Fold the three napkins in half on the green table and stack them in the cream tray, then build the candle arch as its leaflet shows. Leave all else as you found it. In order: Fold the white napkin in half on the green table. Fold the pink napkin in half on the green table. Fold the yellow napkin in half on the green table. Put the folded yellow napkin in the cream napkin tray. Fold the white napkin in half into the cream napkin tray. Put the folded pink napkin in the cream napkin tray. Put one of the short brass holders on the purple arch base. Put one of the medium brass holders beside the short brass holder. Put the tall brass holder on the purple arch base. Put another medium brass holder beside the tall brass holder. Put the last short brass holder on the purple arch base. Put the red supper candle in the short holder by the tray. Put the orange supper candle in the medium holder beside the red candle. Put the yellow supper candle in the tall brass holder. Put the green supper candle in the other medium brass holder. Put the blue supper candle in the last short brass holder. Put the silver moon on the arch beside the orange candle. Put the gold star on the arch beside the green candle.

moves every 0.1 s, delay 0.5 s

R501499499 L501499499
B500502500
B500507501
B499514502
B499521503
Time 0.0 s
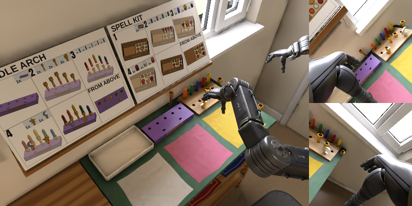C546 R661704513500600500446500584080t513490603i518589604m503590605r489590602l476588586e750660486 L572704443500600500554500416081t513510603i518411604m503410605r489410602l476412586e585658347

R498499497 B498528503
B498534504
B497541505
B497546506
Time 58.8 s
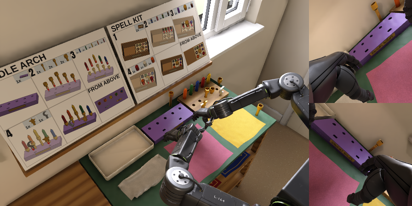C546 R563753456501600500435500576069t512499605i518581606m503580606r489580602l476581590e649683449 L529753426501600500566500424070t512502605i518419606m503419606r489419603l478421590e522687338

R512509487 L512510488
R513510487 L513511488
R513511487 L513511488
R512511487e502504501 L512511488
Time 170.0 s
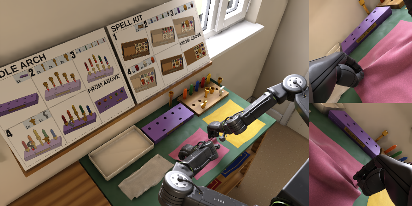C546 R576762442500600499435501576000t512542596i521545606m503538603r490542602l477544592e656687452 L544762411500600500565500424000t514453598i513444605m503449604r490450602l476448592e521687335

hold
R500499499t496497501i501504500
R499499498t496492503i502508501m499509503r499507502l498506502
Rt495474505i501521502m498524504r499521503l497520502
Rt496462505i502529501m498536503r499529501l499528500
Rt499463502i501530499m501528500r501527498l502527497
Rt501477500i500519498
Rt502490500i498511498m502508498r501509498l502508497
Rt502498501i497505499
hold
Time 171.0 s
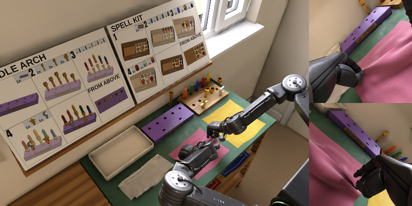C546 R576762442500600499435501576027t508520602i522561609m501560607r488561605l474562594e656687451 L544762411500600500565499424000t514453598i513444605m503449604r490450602l476448592e521687335

Ri498503499
Rt501500501i499502499
Rt501500501i499502499
Ri500503498
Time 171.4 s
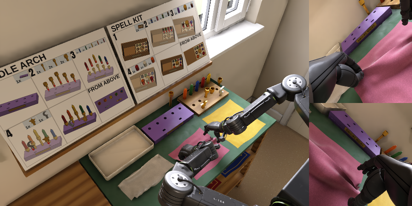C546 R576762442500600499435501576066t510498603i520577608m503577605r490578602l477579590e656687451 L544762411500600500565499424000t514453598i513444605m503449604r490450602l476448592e521687335

Rt501501500i500503498
R501500499t501501501i500503498
R501502499i500503498
R501504499i500503498
R500506500i500503498
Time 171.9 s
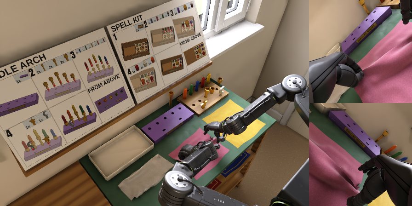C546 R576762442500600499435501576065t512499604i518577608m504578605r490579602l477580590e656687451 L544762411500600500565499424000t514453598i513444605m503449604r490450602l476448592e521687335

R500507500i500503498
R501508499i500504498
R501509499i500504498
R501510499i500504498
R501509499i500504498
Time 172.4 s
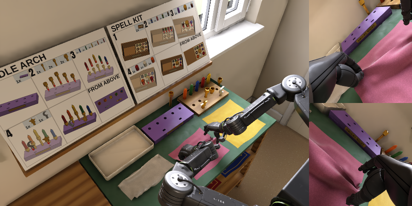C546 R576763442500600499435501576065t512500605i518576608m504578605r490579602l477580590e656688452 L544762411500600500565500424000t514453598i513444605m503449604r490450602l476448592e521687335

R500508500i500504498
R500506500i500503498
R501505500i500503498
R501503499i500503498
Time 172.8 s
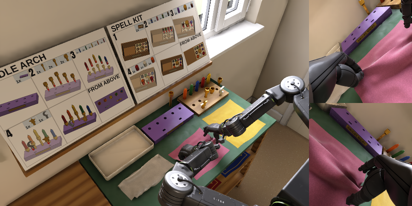C546 R576766442500600500435501576064t512500605i518576608m504578605r490579602l477580590e655690452 L544762411500600500565500424000t514453598i513444605m503449604r490450602l476448592e521687335

Ri500504498
Ri500504498
Ri501504498
Ri501504498
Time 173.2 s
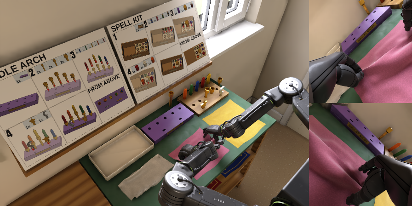C546 R576768442500600500435501576064t512500605i517576608m504578605r490579602l477580590e654692452 L544762411500600500565499424000t514453598i513444605m503449604r490450602l476448592e521687335

Ri500504498
Ri500504498
Ri500503498
Ri500503498
R501501499i500503498
R501502499i500504498
R501503499i500504498
R500503500i501504498
R500503500i501504498
R500504499i501504497
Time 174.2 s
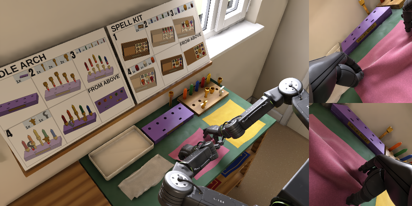C546 R576769442500600499435501576064t512500605i517576608m504578605r490579602l477580590e654692452 L544762411500600500565499424000t514453598i513444605m503449604r490450602l476448592e521687335

R501504499i501505496
Rt500503499i500507497m500498500r500497500l500498501
R501502499500500500500i500499499
Rt500506501i500493501m500497501r500494500l500495502
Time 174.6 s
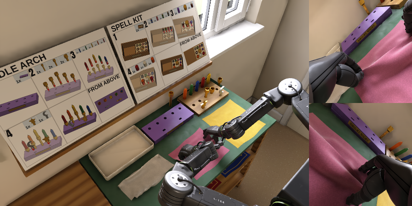C546 R576770442500600500435500576064t512500605i517576608m504578605r490579602l477580590e654693452 L544762411500600500565500424000t514453598i513444605m503449604r490450602l476448592e521687335

R501502499t501522499i500482500m500491500r500493500l500493501
Rt503537494i500477499m500486499r500494500l500494501
Rt504543489i499479497m500484498r500496500l500496500
Rt504538486i499481495m500484498r500493500l500493500
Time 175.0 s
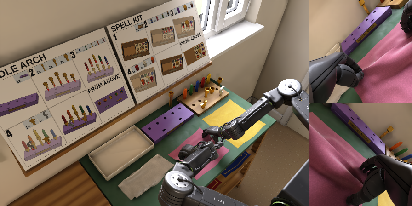C546 R576771442500600500435500576066t512501604i518582605m503578605r490577602l477579590e654694452 L544762411500600500565500424000t514453598i513444605m503449604r490450602l476448592e521687335

Rt501514494i500485496m500486498r500488500l500489500
R502501499t499495503i500493499m500490500r500485500l500486500
R502502499t498489506i500496501m500496501r500488500l500488500
Rt498488506m500499502r500492500l500492500
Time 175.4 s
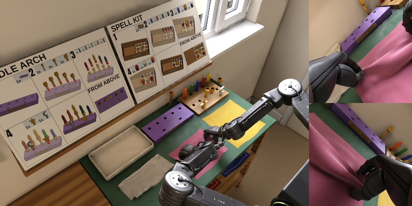C546 R576771441500600500435500576027t513524603i518560605m503568604r490570602l477571592e654694452 L544762411500600500565500424000t514453598i513444605m503449604r490450602l476448592e521687335

Rt499491504i500498501m500499501r500494500l500495500
Rt499494502i500500501m500500501r500498500l500498500
Rt499490502i501506501m500506501r500506501l500506501
R502503498t499484502i501513501m500512501r500515500l500513500
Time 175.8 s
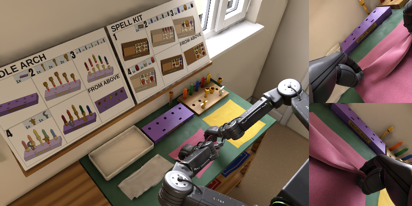C546 R576771442499600500435500576001t515539599i517552604m503553603r490554602l477556592e654694452 L544762411500600500565500424000t514453598i513444605m503449604r490450602l476448592e521687335

Rt500483501i501516501m500514501r500513500l499516500
R501502499t500482501i500517501m500514501r500510499l500512499
Rt500483500i500515500m500511500r500506500l501506499
Rt500487500i500513500m500509500
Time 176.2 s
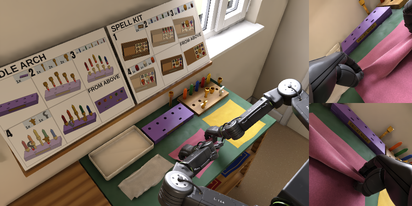C546 R576771442499600500435499576012t513528603i517552605m503553604r490552602l476553592e654694452 L544762411500600500565500424000t514453598i513444605m503449604r490450602l476448592e521687335

Rt500490500i500510500r500502500
Rt500502500i500501500m500501500r500496500l500496500
Rt501520498i500490500m500495500l500495500
Rt503535491i500481497m500490499r500496500
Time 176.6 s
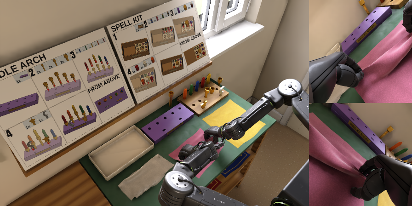C546 R576771442499600500435500576036t513515604i518563605m503565605r490565602l476569592e654694452 L544762411500600500565500424000t514453598i513444605m503449604r490450602l476448592e521687335

Rt504544483i500475495m500487498
Rt503530486i499477494m500488498r500495500l500496500
Rt501510497i499487497m500490499r500492500l500492500
R502502499t500499503i499492499m500495500r500491500l500491500
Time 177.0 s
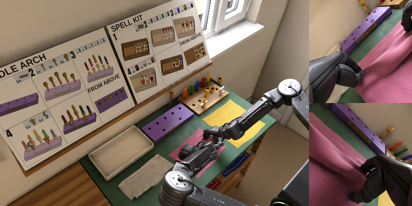C546 R576771442500600500435500576048t513509604i517569605m503570604r490566602l477567592e654694452 L544762411500600500565500424000t514453598i513444605m503449604r490450602l476448592e521687335

Rt499493505i500495500m500498501r500493500l500493500
R501503500t499491506i500496500r500494500l500495500
Rt499491505i500497500m500500501l500496500
Rt500493503i500499500l500498500
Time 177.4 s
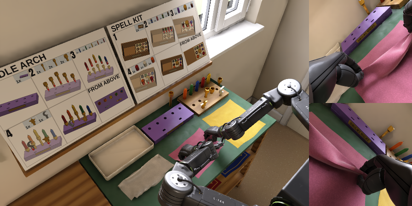C546 R576771442500600500435500576000t514545595i517553603m503555603r490560603l477561592e654694452 L544762411500600500565500424000t514453598i513444605m503449604r490450602l476448592e521687335

Rt500491502i500502501m500503501r500503500l500503500
Rt499488502i500506501m500505501r500507500l500508500
Rt499487502i500507501m500505501r500508500l500508500
Rt499490501i500508501m500505501l500506500
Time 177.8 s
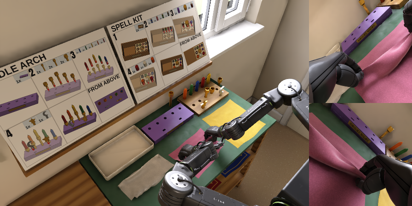C546 R575771442499600500435499576002t514537601i517552604m503554604r490552603l477553592e654694452 L544762411500600500565499424000t514453598i513444605m503449604r490450602l476448592e521687335

Rt499489501i501508501m500505501
Rt500489501i501509501m500505501
Rt500489501i501509501m500505501
Rt500499501i500503501m500502501r500496500l500495500
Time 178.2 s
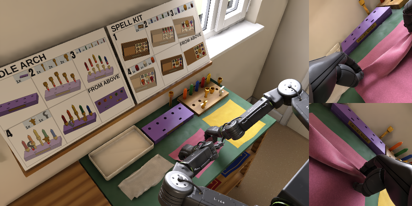C546 R576771442499600500435499576015t513527603i517553604m503556604r490557603l477559592e654694452 L544762411500600500565500424000t514453598i513444605m503449604r490450602l476448592e521687335

Rt501512498i500495500m500498500r500494500l500494500
R501502500t502525492i499488497m500494499
R501503500t504534484i499482494m500491497
Rt504527485i499481493m500490497r500497500l500497500
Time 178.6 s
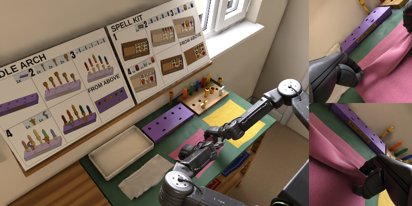C546 R576771442499600500435500576022t513522603i518557604m503558604r489559603l477561592e654694452 L544762411500600500565500424000t514453598i513444605m503449604r490450602l476448592e521687335

Rt502516491i500487495l500496500
R502502499t502512494i500488496m500495499r500497500
Rt501509496i500490497r500497499l501497500
R501503499t501511495i499488496m501496499r500497499
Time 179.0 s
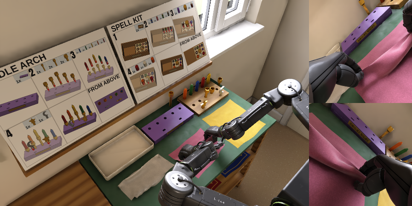C546 R576771442499600500435500576002t514538600i517552604m503555604r489554603l476556592e654694452 L544762411500600500565499424000t514453598i513444605m503449604r490450602l476448592e521687335

Rl500498500
Rt503519489i499483494m501493498r500498500
Rt504523485i500480492m500491496l500499500
R502503500t504524484i500479491m500491496l500499500
Rt505525484i501478491m500491496r500499500l500498500
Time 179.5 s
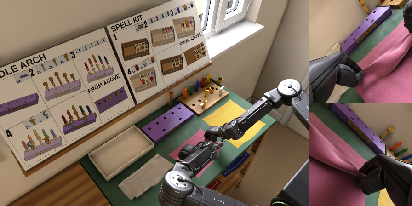C546 R576771442499600500435500576000t514540599i517551604m503551604r489550602l477551592e654694452 L544762411500600500565500424000t514453598i513444605m503449604r490450602l476448592e521687335

Rt504525483r500499500
R501502499i498478490m500490496r500498500
Rt504526482i498477489m500489495l500499500
Rr500498500l500499500
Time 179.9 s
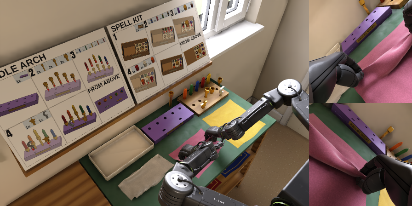C546 R575771441499600500435499576000t513540599i515551604m504550604r489548602l477550592e654694452 L544762411500600500565500424000t514453598i513444605m503449604r490450602l476448592e521687335

Rl500499500
Rt504527482
hold
Rl501499500
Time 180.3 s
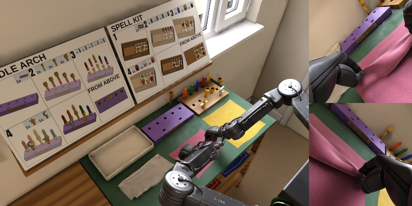C546 R576771442499600500435499576000t514541600i518551605m503549604r489546602l476548592e654694452 L544762411500600500565500424000t514453598i513444605m503449604r490450602l476448592e521687335

R500503499i498476489r500499500
R500502499m502489495
R500499499 L500497500
R501494500t504527481 L500493500
R501490500 L500490500
R502486499i499475488 L501489499
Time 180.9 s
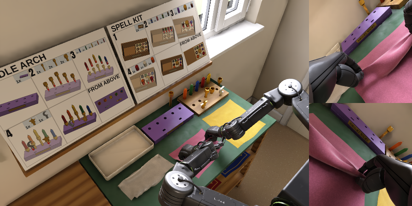C546 R576771442499600500435500576000t515541600i518551605m502549604r489545602l477546592e654694452 L544762411500600500565500424000t514453598i513444605m503449604r490450602l476448592e521687335

R502484499l500499500 L501488499
R501483499 L500488499
R501482499 L500487500
R501482499 L500487500
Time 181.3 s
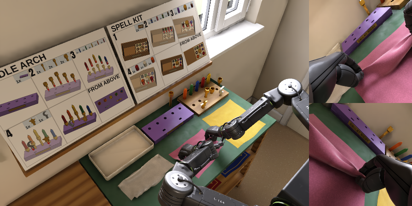C546 R576770442500600500435500576000t515541600i517552606m504548604r489544602l477546592e654694452 L544761411500600500565499424000t514453598i513444605m503449604r490450602l476448592e521687335

R501481499e502487499 L500486500
R501480499 L500486500
R501479500 L500486500
R501479499 L500485500
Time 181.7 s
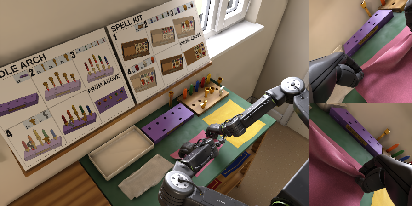C546 R576764442500600500435500576000t515541600i518552606m504548604r489544602l477545592e656690452 L544756411500600500565500424000t514453598i513444605m503449604r490450602l476448592e521684334

R501479499 L500485500
R501480499 L500485500
R501481499500500499500 L500486499e502491498
R501481499 L500486499
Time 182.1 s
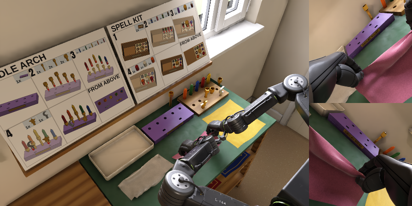C546 R576759442500600500435500576000t515541600i518552606m504548604r489544602l477545592e657687452 L544753411500600500565499424000t514453598i513444605m503449604r490450602l476448592e521683333

R501481499 L500486500
R501482500e502489498 L500487500
R501483500e502489498 L499488500
R501484499 L500489500
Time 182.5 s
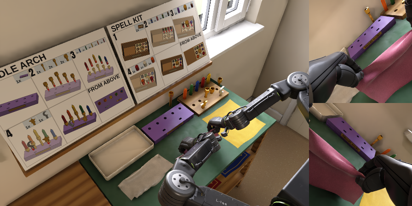C546 R576751442500600500435500576000t515541600i518552606m504548604r489544602l477545592e659683451 L544747412501600500565499424000t514453598i513444605m503449604r490450602l476448592e521680332

R501485499 L500489500
R501486499 L500489500
R501489500
hold
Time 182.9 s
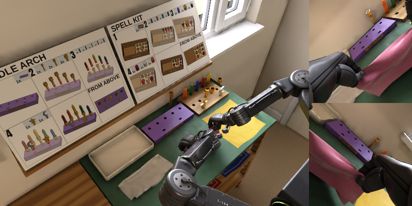C546 R577745442501600500435501576000t515541600i518552606m504548604r489544602l477545592e660679451 L543743412500600500565499424000t514453598i513444605m503449604r490450602l476448592e522677331

L501498499
hold
hold
hold
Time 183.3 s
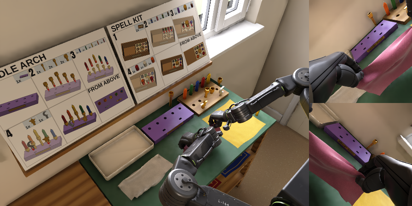C546 R577741442501600500435500576000t515541600i518552606m504548604r489544602l477545592e661677450 L543740412500600500565500424000t514453598i513444605m503449604r490450602l476448592e522675330

hold
hold
hold
hold
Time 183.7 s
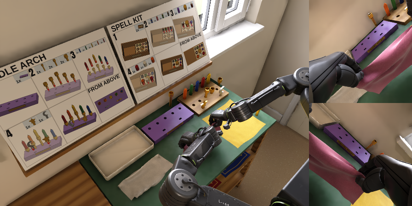C546 R577740442501600500435501576000t515541600i518552606m504548604r489544602l477545592e661677450 L543739412500600500565500424000t514453598i513444605m503449604r490450602l476448592e522675330

hold
hold
hold
hold
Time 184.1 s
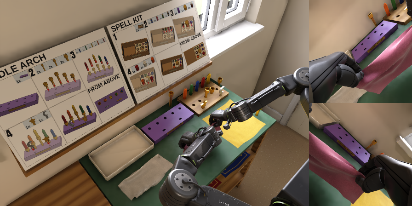C546 R577740442501600500435501576000t515541600i518552606m504548604r489544602l477545592e661677450 L543739412500600500565500424000t514453598i513444605m503449604r490450602l476448592e522675330

hold
hold
hold
hold
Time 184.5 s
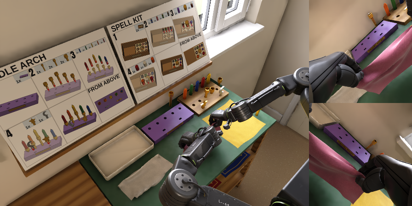C546 R577740442501600500435501576000t515541600i518552606m504548604r489544602l477545592e661677450 L543739412500600500565499424000t514453598i513444605m503449604r490450602l476448592e522675330

hold
R500503500 L499504501
R499507502 L498508502
R498511503 L497511503501500501500
R497512503 L497512504
R497512503500500501500 L497513504
R497512504 L496513504
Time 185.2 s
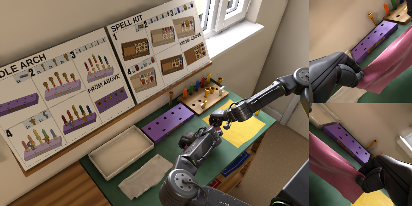C546 R577740442501600500435501576000t515541600i518552606m504548604r489544602l477545592e661677450 L543739412500600500565500424000t514453598i513444605m503449604r490450602l476448592e522675330

R497513505 L496513505
R496513506 L495513506
R495513506500499500500 L495514507499500499500
R495513506499499499500e492505500 L494514507e502506508
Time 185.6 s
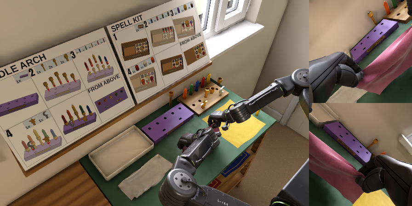C546 R576744443501600500435501576000t515541600i518552606m504548604r489544602l477545592e660679451 L542743413500600500565500424000t514453598i513444605m503449604r490450602l476448592e522677331

R494513507498500499500 L493514508498500498500
R493513508498500498500 L492514509498500498500
R493513509498500498500 L491514510498500498500
R492513509498500498500 L491514510498500498500
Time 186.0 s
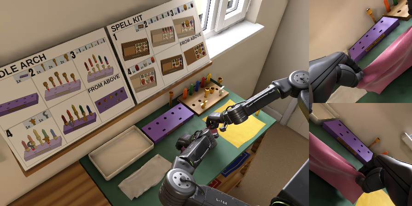C546 R574749445500600500435500576000t515541600i518552606m504548604r489544602l477545592e658682451 L540748416500600500565500424000t514453598i513444605m503449604r490450602l476448592e521681333

R492513509498500498500 L491514510498500498500
R492514509498500498500 L491513510498500498500
R493514509498500498500 L491513510498500498500
R493513509498500499500 L491513510498500499500
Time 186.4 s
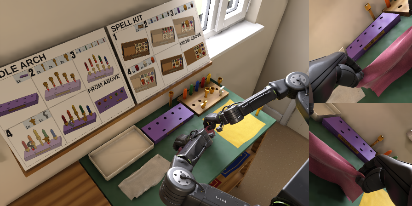C546 R572753447502600498435503576000t515541600i518552606m504548604r489544602l477545592e657683451 L538753418502600498565497424000t514453598i513444605m503449604r490450602l476448592e522682336

R493513508498500499500 L491513510498500498500
R492512508498500499500 L491513510498500499500
R492511509498500498500 L492511510498500498500
R493510509498500498500 L492510510
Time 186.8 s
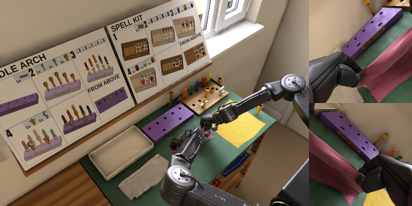C546 R569758451505600495435507575000t515541600i518552606m504547604r489544602l477545592e653687451 L534758422505600494565493424000t514453598i513444605m503449604r490450602l476448592e523686339

R493509508498500498500 L492509510498500498500
R493509508498500499500 L492509509e506505512
R493508508498500499500 L492508509498500499500e506506511
R493507508498500499500 L492507509499500499500e506507512
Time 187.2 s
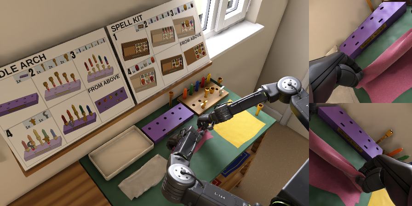C546 R567762454507599492435510575000t515541600i518552606m504547604r489544602l477545592e651689450 L531762425507599492565489424000t514452598i513444605m503449604r490450602l476448592e524689342

R494507507 L493506509499500499500
R494507507499500499500e488506496 L493506508499500499500
R496505505499500499500e489502496 L495504505499500499500
Re492500497
